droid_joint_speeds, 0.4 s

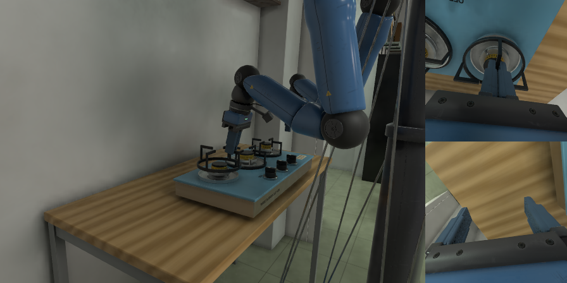R joints 27 13 98 0 -111 -24, 461 -410 152, 0 0 -100, 6 100 0, 94. L joints -6 -23 137 -4 -103 17, 322 204 170, 20 4 -98, -21 98 0, 5. Torso joints 775. Base. Camera -281 885 394, 69 -69 -22, -70 -71 2

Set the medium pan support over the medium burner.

[0.00, 0.00, 0.00, 0.00, 0.00, 0.00, 0.00, 0.01, -0.06, -0.18, 0.00, 0.24, 0.01, 1.00, 0.000, 0.000, 0.000, 0.000]
